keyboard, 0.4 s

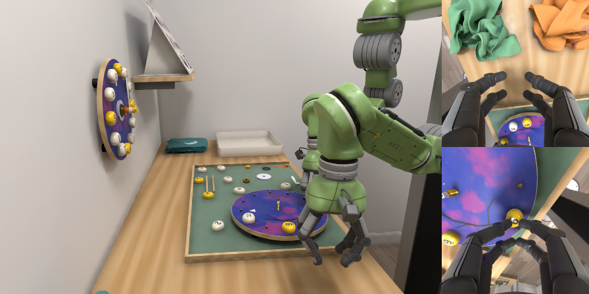R 274 393 761, 7 99 -15, 87 2 49, 10, tips 18 -12 146, 18 13 145, -18 7 144, -18 -7 144. L 187 339 457, 0 100 0, -99 0 12, 29, tips 19 23 147, 18 -23 146, -18 -23 146, -18 22 146. Base. Camera 463, -1 29 96, 100 2 0

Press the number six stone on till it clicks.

R> a2 r9 s2 x10 thumb 0 -4 0 index 0 3 0 middle 0 3 0 ring 0 -3 0 L> x1
